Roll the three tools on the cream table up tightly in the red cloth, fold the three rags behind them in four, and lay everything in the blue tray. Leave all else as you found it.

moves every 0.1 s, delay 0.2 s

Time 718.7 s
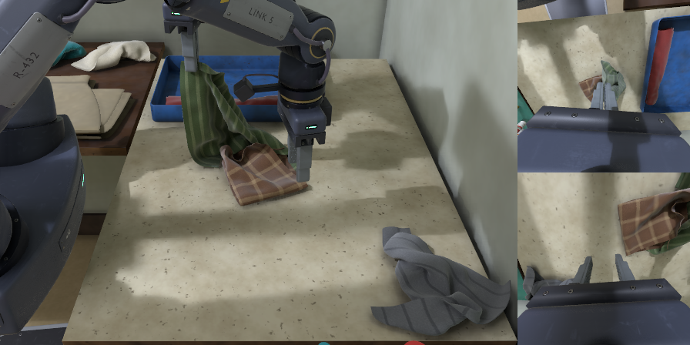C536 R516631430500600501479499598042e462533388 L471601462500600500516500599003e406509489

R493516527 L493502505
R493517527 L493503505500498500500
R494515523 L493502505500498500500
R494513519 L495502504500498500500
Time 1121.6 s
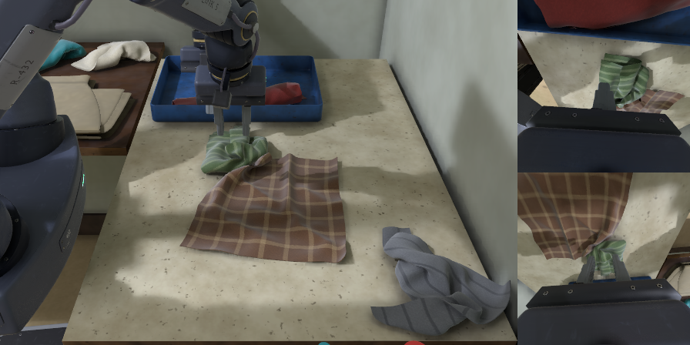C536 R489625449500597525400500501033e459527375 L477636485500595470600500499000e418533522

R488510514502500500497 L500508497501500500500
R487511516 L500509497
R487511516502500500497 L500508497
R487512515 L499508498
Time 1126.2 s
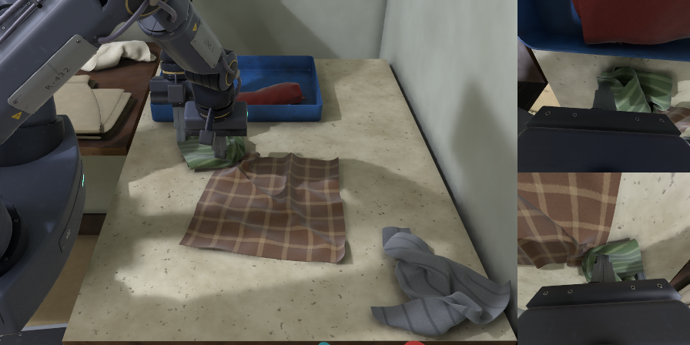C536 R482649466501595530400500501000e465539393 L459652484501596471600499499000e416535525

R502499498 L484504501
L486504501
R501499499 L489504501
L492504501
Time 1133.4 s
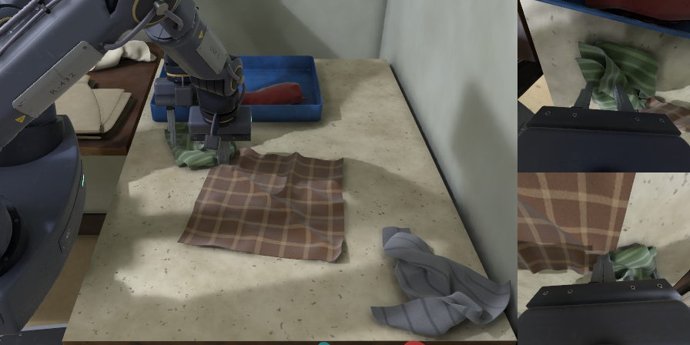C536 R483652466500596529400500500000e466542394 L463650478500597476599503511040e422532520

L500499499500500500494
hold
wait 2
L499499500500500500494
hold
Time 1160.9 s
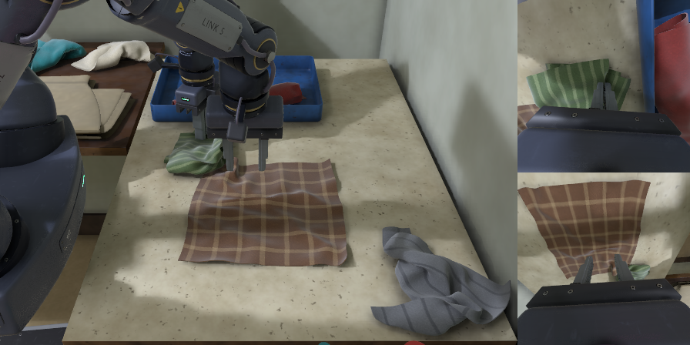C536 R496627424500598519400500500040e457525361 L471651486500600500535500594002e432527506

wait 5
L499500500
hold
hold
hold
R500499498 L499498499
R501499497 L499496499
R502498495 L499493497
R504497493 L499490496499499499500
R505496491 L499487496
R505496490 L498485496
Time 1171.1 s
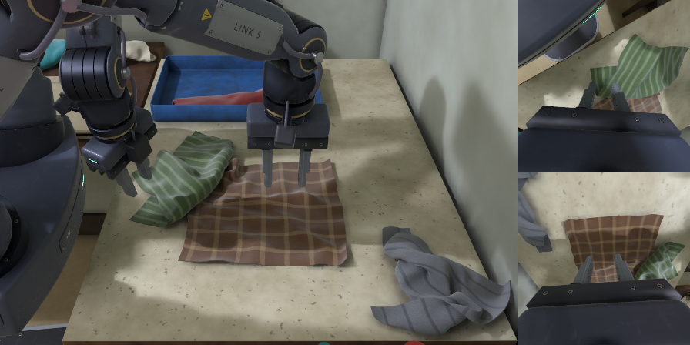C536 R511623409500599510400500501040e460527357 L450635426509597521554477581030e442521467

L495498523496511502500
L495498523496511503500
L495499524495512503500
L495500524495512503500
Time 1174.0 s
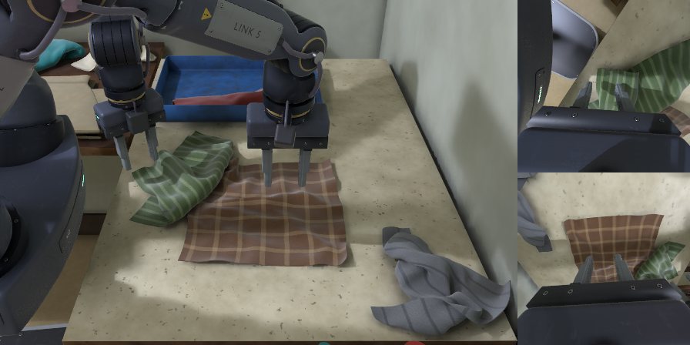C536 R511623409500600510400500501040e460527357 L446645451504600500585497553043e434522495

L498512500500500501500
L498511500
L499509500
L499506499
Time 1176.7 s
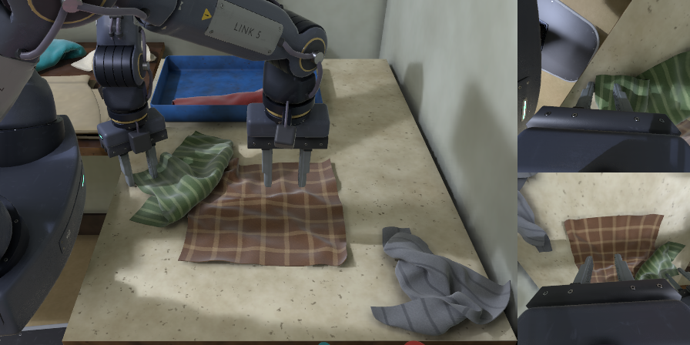C536 R511623409500600510400500501040e460527357 L445653451503600501585497553036e443528491

hold
L498501500500500500503
hold
L499502500
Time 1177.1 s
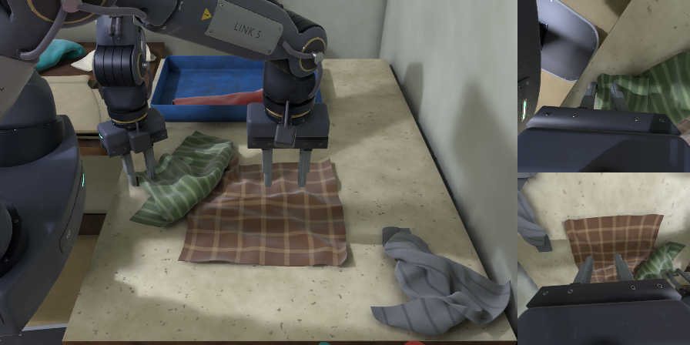C536 R511623409500600510400500501040e460527357 L445653451503600500585497553027e443528491

hold
hold
R500500500
hold
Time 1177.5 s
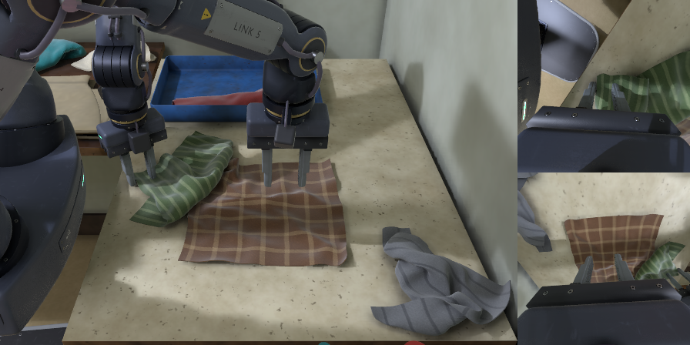C536 R510623409500600510400500501040e460527357 L445653451504600501585497553030e443528491

hold
R499499500 L499502500499499500493
L499501500
hold
L499502500500500500504
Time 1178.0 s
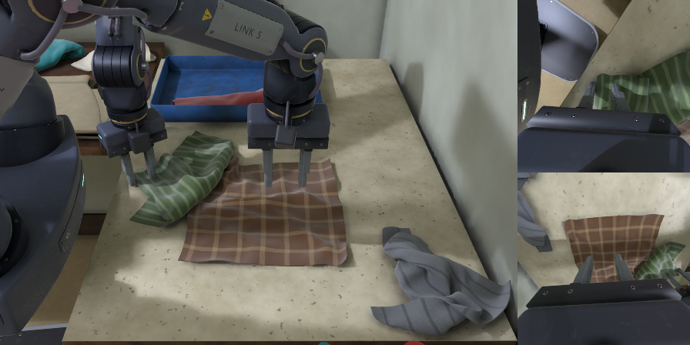C536 R511624409500600510400500501040e460527357 L445653451504600500584497554030e443528491

hold
L499501500
L499501500500500501504
L499501500500500501504
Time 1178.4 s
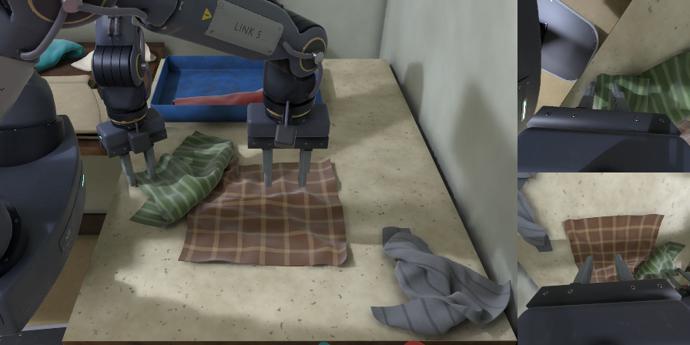C536 R511623409500600510400500501040e460527357 L445653451504600501584496554023e443528491

L499502500500500500504
hold
L498501500499500500493
hold
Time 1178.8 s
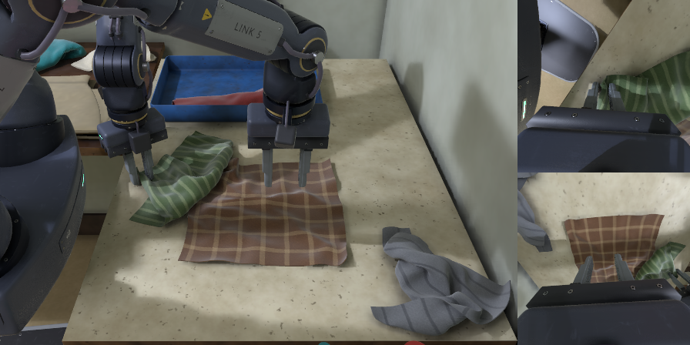C536 R511623409500600510400500501040e460527357 L445653451504600501584496554017e443528491

hold
L499502500500500501496
hold
L499502500500500500497
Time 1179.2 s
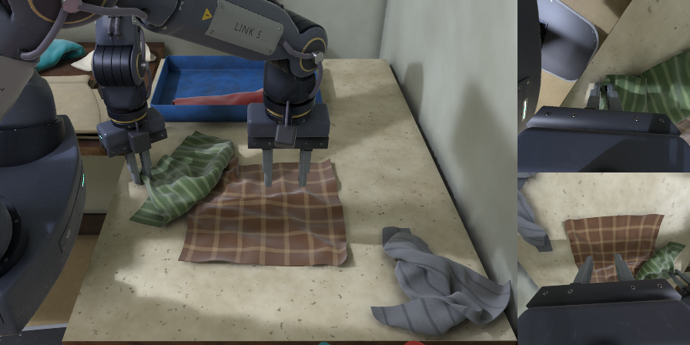C536 R511623409500600510400500501040e460527357 L445653451504600500584497554006e443528491

L499501500
hold
hold
L499502500500500500497
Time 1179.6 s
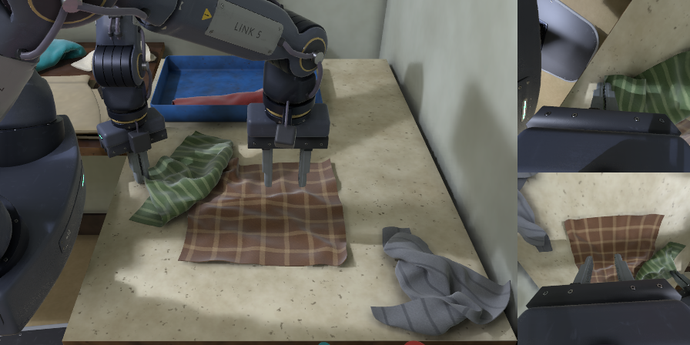C536 R511623409500600510400500501040e460527357 L445653451504600501584497553003e443528491

hold
L499501500
L499501500499500500504
hold
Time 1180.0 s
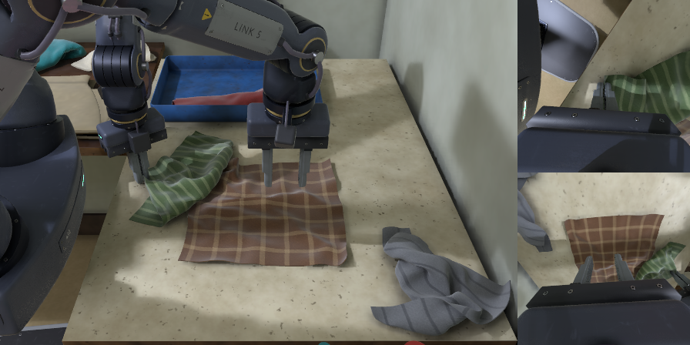C536 R511623409500600510400500501040e460527357 L445653451504600501584497553003e443528491

hold
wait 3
L499500500500499500500
L499498500
L500494499501498500500
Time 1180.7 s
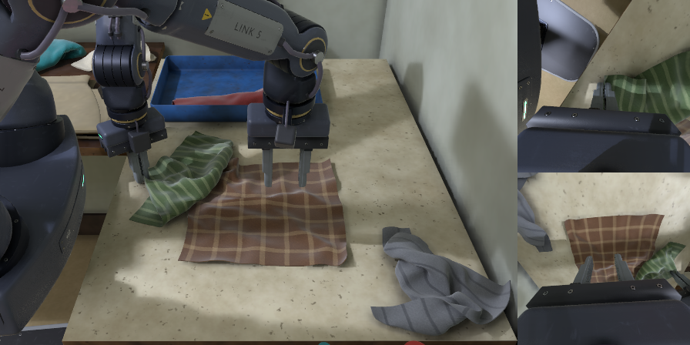C536 R511623409500600510400500501040e460527357 L445653451504600500584497554003e443528491

L500490498502498499500
L500487496503496499500
L500487495503495499500
L502489492504493498500
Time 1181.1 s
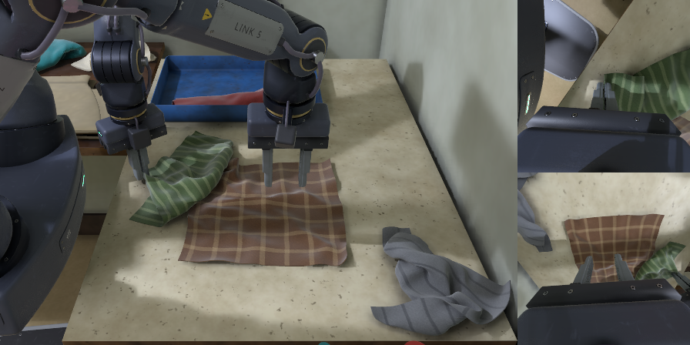C536 R511623409500600510400500501040e460527357 L445650450504600503582495556003e440525491

L502492489505492497500
L503494486506491497500
L504495485507490497500
L504495485507489497500
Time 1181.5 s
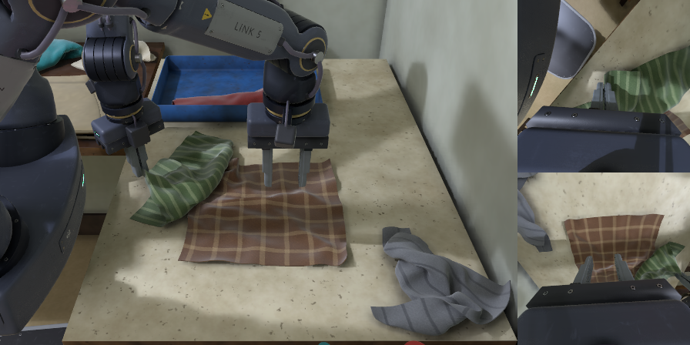C536 R511623409500600510400500501040e460527357 L447646445507599511574487566003e441523484

L503495485507489496500
L503496485506490496500
L503498485506490496500
L503500484506489497500
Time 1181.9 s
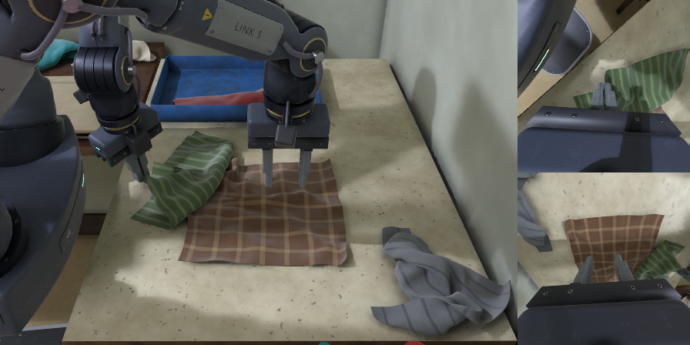C536 R511623409500600510400500501040e460527357 L448644440510597521564478573003e444523473

L503502485506489497500
L503504485506490496500
L503505484506490496500
L503505484506489496500
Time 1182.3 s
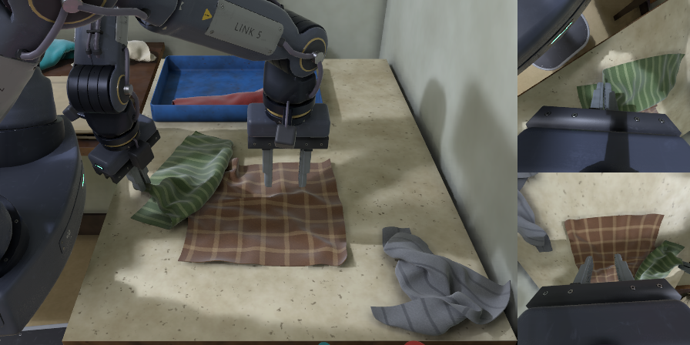C536 R511623409500600510400500501040e460527357 L450645433510595531551469580003e448526461

L502504485506489496500
L502504486505491496500
L502504488504492496500
L501503492503494497500
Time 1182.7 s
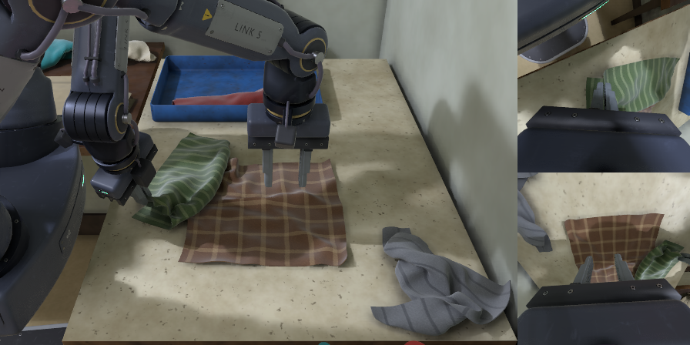C536 R511623409500600510400500501040e460527357 L451647427510591540537459583003e450530449

L500501495502496499500
hold
hold
hold
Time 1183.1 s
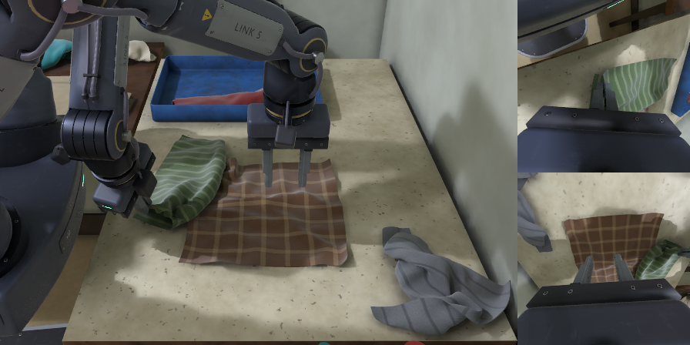C536 R511623409500600510400500501040e460527357 L452648424509590543531456584003e450532445

hold
hold
L499500501
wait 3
L499500500
hold
L499502499500501500500
L498503498501502500500
L498503498501503500500
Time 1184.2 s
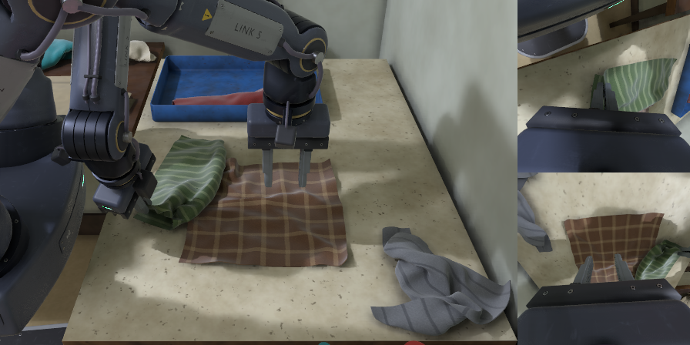C536 R511623409500600510400500501040e460527357 L451648424509590543531456584003e451532445

L498502498500503500500e504505499
L499502499500502501500e504504501
L499502499e503503500
hold
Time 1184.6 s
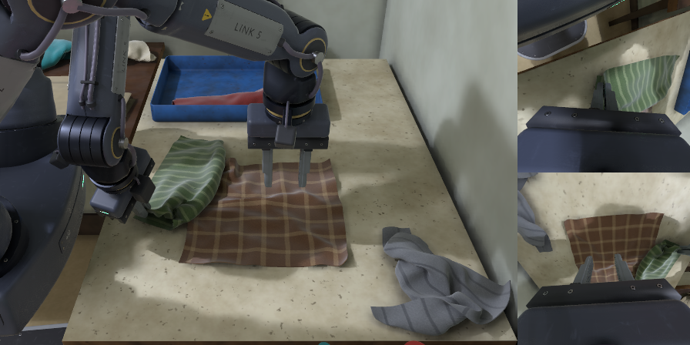C536 R511624409500600510400500501040e460527357 L451650423510589544535456583003e452534443

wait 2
L499499501500500500523
hold
L499499500
hold
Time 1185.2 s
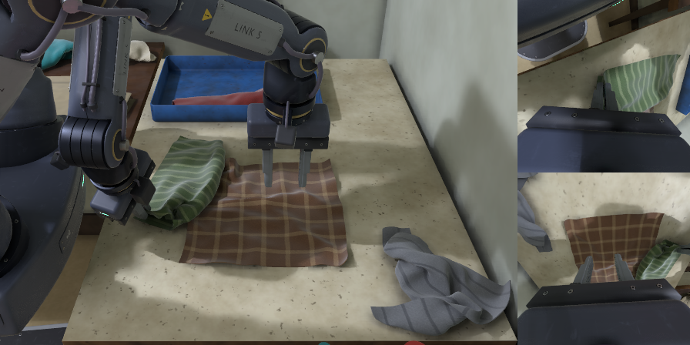C536 R511623409500600510400500501040e460527357 L451650423510589544535456583003e452534443

L499500500
hold
hold
L499499500
L498499498
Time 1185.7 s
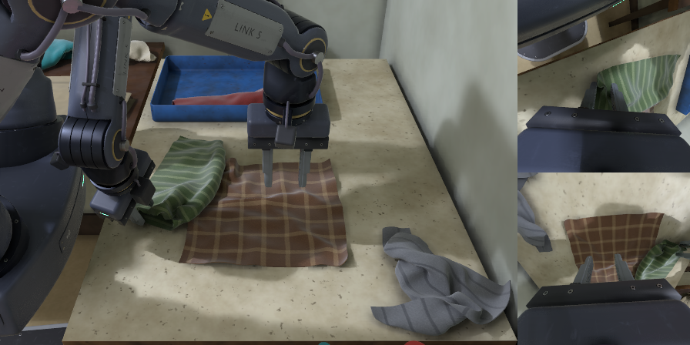C536 R511623409500600510400500501040e460527357 L451650423510589544535456583026e452534443

L498499496
L497498493499501500500
L496497491
L494495488
L494493487499499500500
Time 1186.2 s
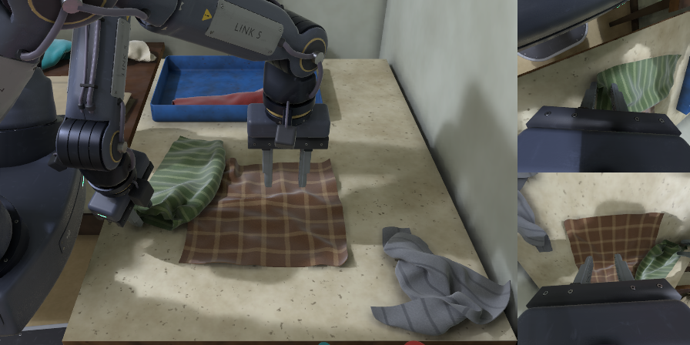C536 R511623409500600510400500501040e460527357 L450649421510590543536456583026e451534442

L494489488498499499500
L495485491496499499500
L495481495494499499500
L497477499492499500500
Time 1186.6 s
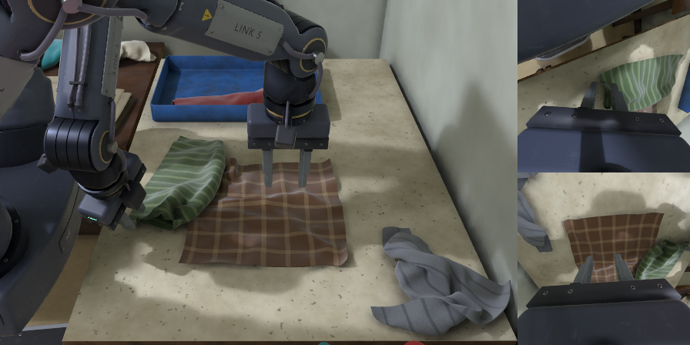C536 R511623409500599510400500501040e460527357 L448646416510590541535458584026e449532441

L498476506491498500500
L500476513491498499500
L502476519490498499500
L502476523489499500500e479481555
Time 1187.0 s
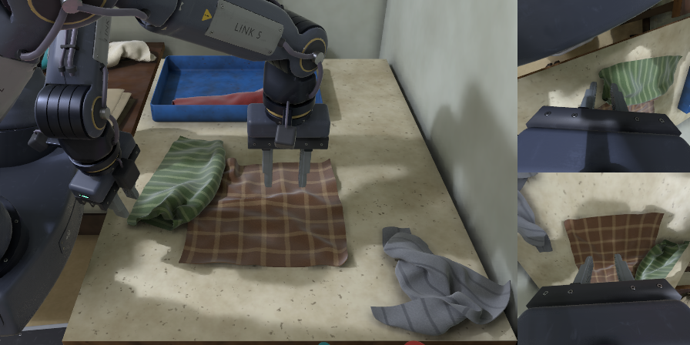C536 R511624409500599510400500501040e460527357 L448636417510595530532469589026e444523454

L502477525489499500500e475484555
L502479523490498499500
L502484518492498499500
L501489512495499500500
